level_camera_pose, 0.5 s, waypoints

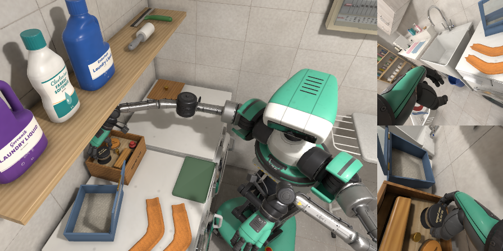R -404 918 760, -9 99 8, -68 0 -73, 60, tips 15 8 124, 24 83 126, 6 83 125, -11 43 56, -22 41 51. L 169 820 313, -8 100 -6, 77 10 63, 29, tips 15 -25 125, 23 -69 125, 6 -69 125, -10 -40 67, -21 -39 59. Base. Camera 1043, 0 70 71, 100 0 0
R399730440491599508432500427060t500500500i500500500m500500500r500500500l500500500 L542705328492600494577510563029t500500500i500500500m500500500r500500500l500500500 B500500500

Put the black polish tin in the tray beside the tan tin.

R398736440491599508432500427045t501512499i499493499m500494499l501499501 Lt500501500r500500499
